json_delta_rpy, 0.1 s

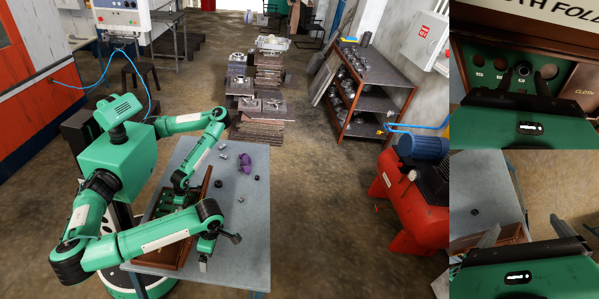R 591 -363 1079, 0 0 -100, 0 -100 0, 110. L 347 -25 832, -1 0 -100, 11 -99 0, 45. Base. Camera 728 -819 1899, -17 77 -62, 97 24 4

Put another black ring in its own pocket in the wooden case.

{"left": {"position": {"x": -0.6, "y": -0.9, "z": 23.4}, "grip": 0.44}}
